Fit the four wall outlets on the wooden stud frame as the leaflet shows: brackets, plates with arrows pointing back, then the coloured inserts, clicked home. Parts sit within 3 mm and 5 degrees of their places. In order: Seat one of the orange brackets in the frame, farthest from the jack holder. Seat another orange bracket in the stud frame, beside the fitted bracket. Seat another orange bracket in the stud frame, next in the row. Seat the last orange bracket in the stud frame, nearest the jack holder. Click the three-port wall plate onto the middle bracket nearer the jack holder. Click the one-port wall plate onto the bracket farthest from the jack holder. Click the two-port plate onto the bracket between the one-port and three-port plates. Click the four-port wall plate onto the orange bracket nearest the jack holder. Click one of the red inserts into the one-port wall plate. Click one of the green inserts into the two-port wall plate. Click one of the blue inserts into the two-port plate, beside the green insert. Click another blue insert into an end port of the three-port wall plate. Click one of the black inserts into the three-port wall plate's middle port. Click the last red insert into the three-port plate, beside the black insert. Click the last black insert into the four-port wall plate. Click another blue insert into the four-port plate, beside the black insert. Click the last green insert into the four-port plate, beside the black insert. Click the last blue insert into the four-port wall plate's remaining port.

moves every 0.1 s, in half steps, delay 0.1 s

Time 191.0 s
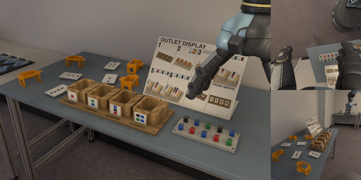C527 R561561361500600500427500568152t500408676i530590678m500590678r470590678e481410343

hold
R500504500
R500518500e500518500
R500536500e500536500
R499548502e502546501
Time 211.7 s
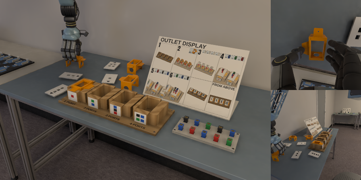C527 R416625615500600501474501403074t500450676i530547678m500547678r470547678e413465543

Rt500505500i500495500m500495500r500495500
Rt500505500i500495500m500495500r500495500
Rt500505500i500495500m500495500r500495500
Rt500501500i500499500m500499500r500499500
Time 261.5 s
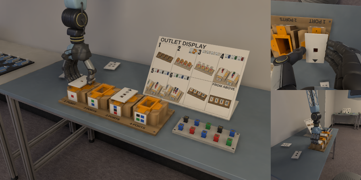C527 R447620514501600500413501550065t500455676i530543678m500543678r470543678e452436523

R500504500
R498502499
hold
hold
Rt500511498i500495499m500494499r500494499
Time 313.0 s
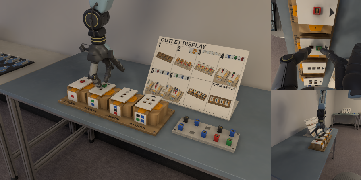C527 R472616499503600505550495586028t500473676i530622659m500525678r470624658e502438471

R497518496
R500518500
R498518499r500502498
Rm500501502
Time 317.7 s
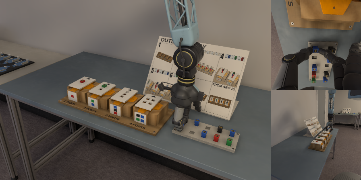C527 R554634445503600505550495586015t500479675i530615665m500517678r470615665e513457449

R500482500i500496503r500496502
R497466501i500496503
R490450506i500494504r500502498
R474438517i500497502
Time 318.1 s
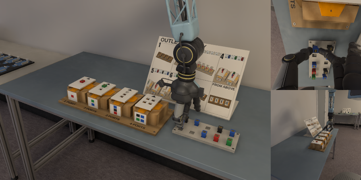C527 R554629445503600505550495586015t500479675i530610669m500517678r470604673e513453449

R452434530e479428521
R431436542i500499500r500505497e474426527
R415444553
R405454559i500498501
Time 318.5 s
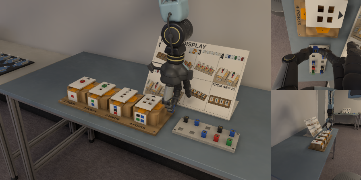C527 R542615452503600505550494586015t500479675i530606671m500517678r470604673e509437452

R399466563i500495503
R397478564
R396488565
R393494566
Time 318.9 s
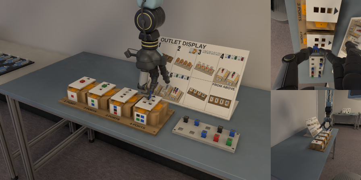C527 R520609466503600505550494586015t500479675i530602674m500517678r470607671e504426454

R393496566e496498509
R395496567e498504510
R396496565e499510517
R393496566e497514525
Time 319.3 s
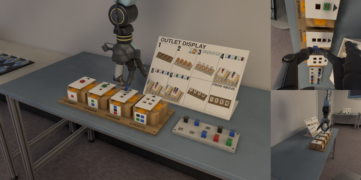C527 R497608480503600504550495586015t500479675i530601674m500517678r470607671e503425456

R398498565e496516531
R408498558501500503500e494518535
R427496545
R450498531
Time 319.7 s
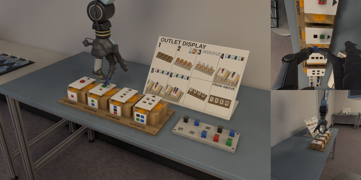C527 R476607494502600505550495586015t500479675i530601674m500517678r470607671e502428463

R472500518
hold
R498500499
hold
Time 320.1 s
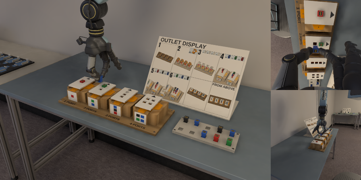C527 R471607497502600505550495586015t500479675i530601674m500517678r470607671e500429467

hold
hold
R502518501502500501500
R504534502503500504500
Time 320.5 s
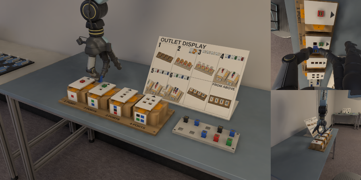C527 R471607497502600505550495586015t500479675i530601674m500517678r470607671e501429467

R504538502
R500532500e514538493
R498522499e511532492
R498514499e507520495
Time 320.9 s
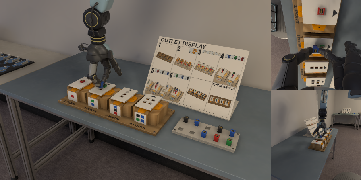C527 R471615497500600506550495586015t500479675i530601674m500517678r470607671e504437466

R500510500e506512496
R500508500e503512499
Re501508498
hold
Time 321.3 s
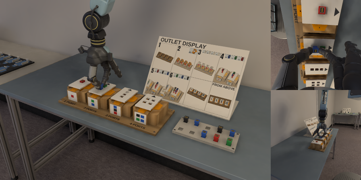C527 R471617497500600506550495586015t500479675i530601674m500517678r470607671e505440465

hold
hold
Rt500505499m500493498
Rt500499500m500499500
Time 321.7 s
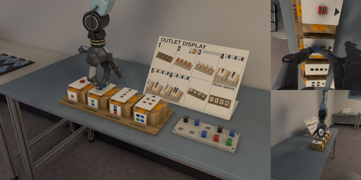C527 R472617497500600506550495586015t500479675i530601674m500517678r470608671e505441465

Rm500501500
hold
Rt500500499m500501500
Rt500499500m500501500
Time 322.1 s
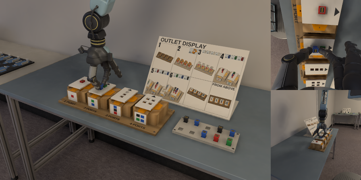C527 R472617497500600506550495586018t500477676i530601674m500519678r470608671e505441465

Rt500497500m500503500
hold
Rt500499500
Rt500501500
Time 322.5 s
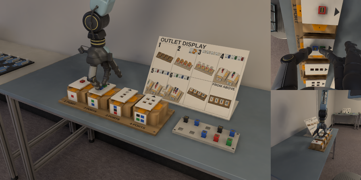C527 R472617497500600506550495586023t500475676i530601674m500521678r470607671e505441465

Rm500500499
hold
Ri500509495m500501500r500506496
Rt500499500i500513491r500511491
Ri500516489
R499496497t500497500i500510492m500503500r500506495
R497490496r500506495
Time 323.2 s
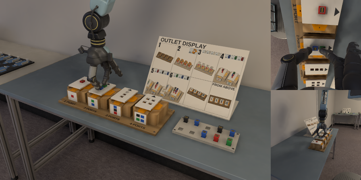C527 R472617497500600506550495586023t500475676i530611668m500522678r470613667e505441465

R491488487499500497500i500505496r500513489
R481494475497500496500i500505496
R481506475497500496500i500505496
R489516486i500505496r500505496
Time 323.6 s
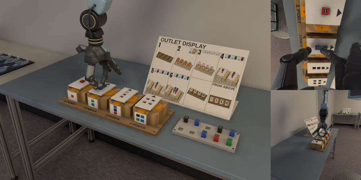C527 R470615494502600505550495586028t500473676i530618663m500525678r470620662e505440463

R497520496i500505496r500504496
R502516501r500502498e507522495
R501516498m500501502e507520495
R499514497m500502503e504512500
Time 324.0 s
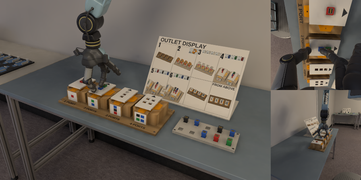C527 R468618492503600505550494586027t500473676i530623658m500523676r470624657e507444462

Rm500503503e498512508
Rm500504504
hold
R499510497m500505504
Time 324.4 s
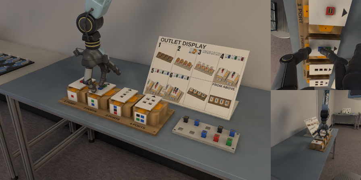C527 R468618492503600506550493586026t500473676i530625657m500523676r470625657e508445460

R499502497m500505505
R507492495497508501500
R520480492497518501500m500506503
R541474484499534502500m500503501
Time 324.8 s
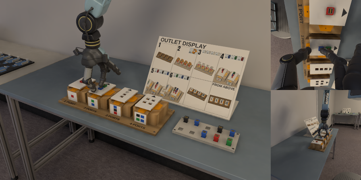C527 R469617492503600505552494585029t500473676i530625657m500525680r470624657e508443460

R563476475499554502500m500499498e511472441
R583486466500572500500m500497497e517486422
R595496463500584500500e519494418
R600500461500588500500e516500421
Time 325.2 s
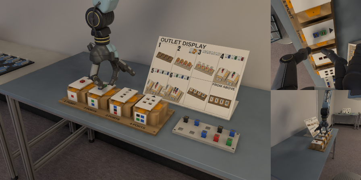C527 R481612487504600503580494560030t500473676i530625657m500526679r470624657e510438448

R600502461500588500500e513502426
R601502460500588500500e510504432
R601502460500588500500e509506435
R601502460500588500500e508510437
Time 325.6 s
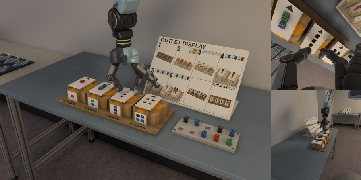C527 R503612478505600500600495497029t500473676i530625657m500525678r470624657e512438433

R602502462499588497500e507514444
R603502461499588497500
R600506461500588500500
R601510460500588500500
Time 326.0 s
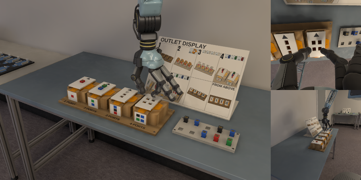C527 R525613470504600496576495435029t500473676i530625657m500525678r470624657e514441420

R603516461501588498500
R602524462499588497500
R602530462499588497500
R598536462499584497500
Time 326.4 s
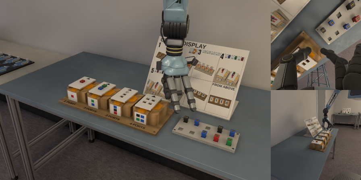C527 R547616461500600495518495402029t500473676i530625657m500525678r470624657e516450411

R591538463501578498500
R574542471501564498500
R552546478499544497500
R530546488499526497500
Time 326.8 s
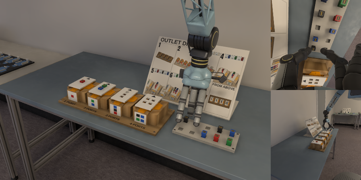C527 R567624453497600496460495408029t500473676i530625657m500525678r470624657e517464407

R511540496
R503530499
R500518500
R500508500
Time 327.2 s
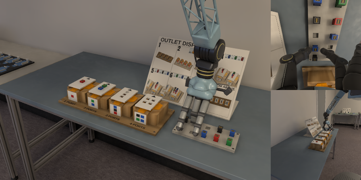C527 R571633452497600496450495414029t500473676i530625657m500525678r470624657e517474408

hold
R499500502500500500500
hold
hold
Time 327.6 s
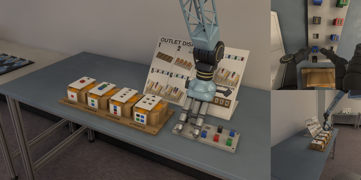C527 R571634452497600496450495414029t500473676i530625657m500525678r470624657e517475408

hold
Rt500503500m500497500
Rt500504500m500496500
Rt500504500
Rt500504500m500496500
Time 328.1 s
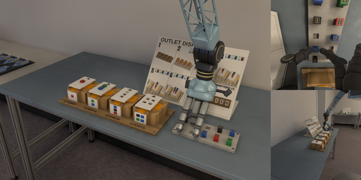C527 R571634452497600496450495414023t500476676i530625657m500522678r470624657e517475408

Rt500504500m500496500
Rt500504500m500496500
Rt500502499i500499501m500497499r500499501
Rt500505498i500495504m500491497r500494505
Rt500508497i500493506m500486495r500493506
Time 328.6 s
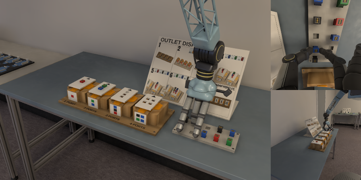C527 R571634452497600496450495414017t500479676i530625657m500520678r470624657e517475408

Ri500492506m500487495r500492506
R500498500t500509497i500492506m500487495r500492506
R500494500i500492506r500492506
R498482499i500492505r500492505
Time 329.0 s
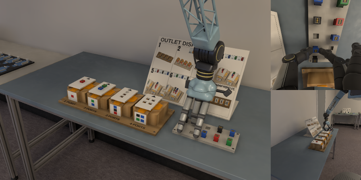C527 R571634452497600496450495414015t500479675i530615664m500518677r470615665e517475408

R497468501500502500500i500492505r500492505
R493456505500510500500i500492505r500492505
R481452511500524500500i500492505r500492505
R467456518500542500500i500492505r500492504e499438521
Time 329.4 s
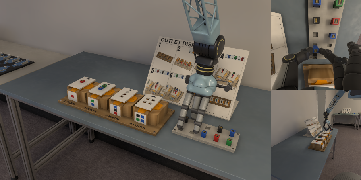C527 R570628452498600496447495415015t500480675i530606671m500518677r470605671e517469408

R453464524499560502500
R443472531499572502500e496438551
R440478533499578502500i500499500r500497501e493438565
R438478532499582502500
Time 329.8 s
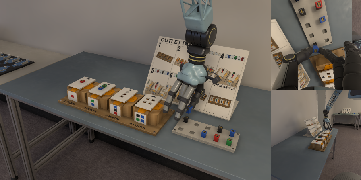C527 R561620457496600498417496444015t500480675i530598675m500518677r470597675e517455415

R435478533499584502500
R433480534499586502500i500498500
R432480536500588500500
R433480539500588500500i500497501
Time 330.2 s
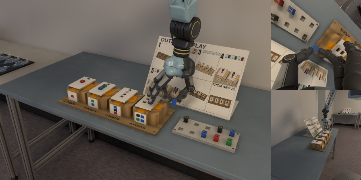C527 R547616465495600501400495504015t500480675i530597675m500518677r470595676e514442430

R431480538499588502500
R434484535499586502500
R441488532499578502500
R443490531499570502500
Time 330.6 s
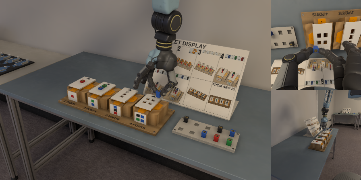C527 R532612473497600504424495565015t500480675i530594676m500518677r470595676e508432447

R446490530499568502500
R447490528499566502500
R447490528499566502500
R447490528500566500500
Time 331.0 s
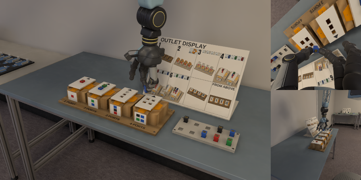C527 R520610479498600505468495594015t500480675i530594676m500518677r470595676e503428459

R446492530498566499500
R446492530498566499500
R449492529500566500500
R456492523500558500500
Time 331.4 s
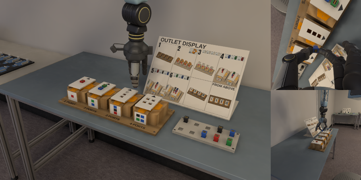C527 R509608486501600504517495598015t500480675i530594676m500518677r470595676e496424471

R468494516499542502500
R481496511499524502500
R491500505500510500500
hold
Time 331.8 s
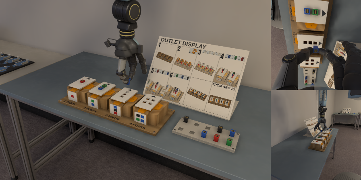C527 R502607490502600504548496587015t500480675i530594676m500518677r470595676e491422479

R500500500
hold
hold
hold
R500520500
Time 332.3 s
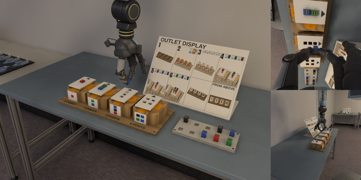C527 R501607490502600504549495587015t500480675i530594676m500518677r470595676e491422479

R502538501
R502540501
R502532501
R498524499
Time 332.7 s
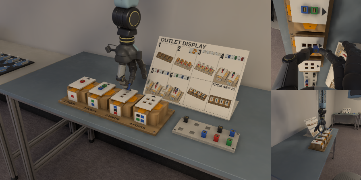C527 R502614490502600504549496587015t500480675i530594676m500518677r470595676e493428481

R498518499
R502514501
R502512501
hold
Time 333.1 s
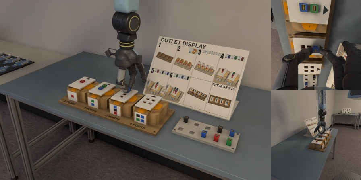C527 R502618490502600504549495587015t500480675i530594676m500518677r470595676e494433482

hold
hold
R500500500500502500500t500505499m500494498
Rt500501500m500499500
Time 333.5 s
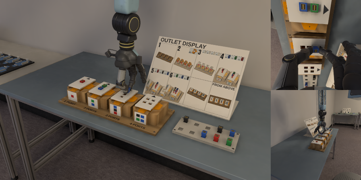C527 R502618490502600504549495587015t500480675i530594676m500518677r470595676e494434482

Rt500499500m500501500
hold
Rt500499499m500501499
Rt500499500
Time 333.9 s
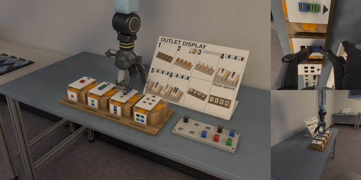C527 R502618490502600504550495586018t500478676i530594676m500520678r470595676e494434482

Rt500498500m500502500
Rt500498500
Ri500502499r500502499
Ri500515492r500515492
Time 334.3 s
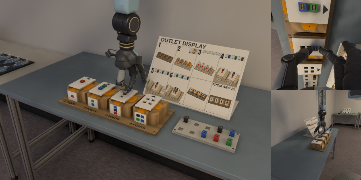C527 R502618490502600504550495586022t500476676i530594676m500521677r470595676e494434482

Ri500520489m500501500r500517491
Rt500499500i500517490r500516490
Ri500514490r500515489
R498494499t500497500i500511491m500503500r500512491
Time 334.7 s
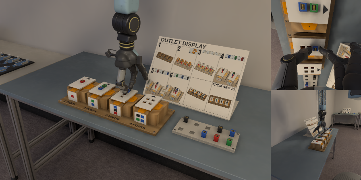C527 R502618490502600504550495586023t500475676i530614666m500522677r470613666e494434482

R495484496i500509493r500509493
R491484487
R483492474
R482504474
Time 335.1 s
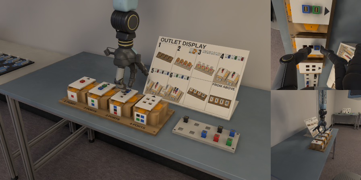C527 R500616488502600504550495587028t500473676i530624657m500525678r470624658e493431482

R491514487
R497520496
R500518500m500500501
R499518497500500500500m500502502
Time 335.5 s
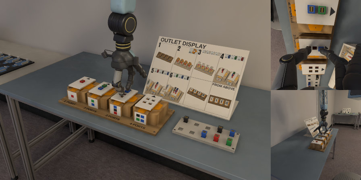C527 R499618486503600505550495587028t500473676i530624657m500523676r470624657e494433482

Rm500502503
Rm500503504
Rm500504504
hold
R498512495m500505505
R500504496m500506505
